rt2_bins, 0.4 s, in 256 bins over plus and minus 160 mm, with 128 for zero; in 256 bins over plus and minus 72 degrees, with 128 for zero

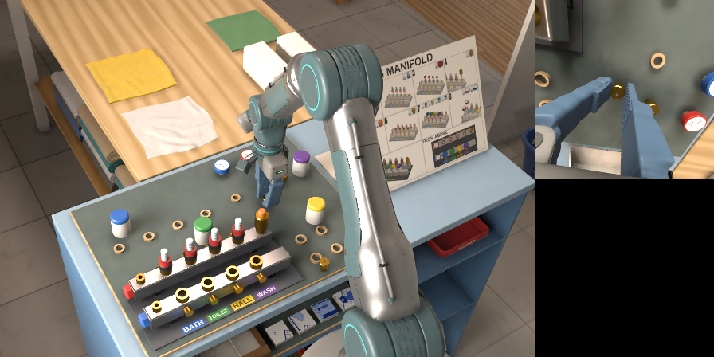R 573 -110 38, -1 0 -100, 99 -10 -1, 21. Base. Camera -330 502 1172, 59 -40 -70, -52 -85 5

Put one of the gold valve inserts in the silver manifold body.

0 123 138 179 128 128 128 214 128 128 128
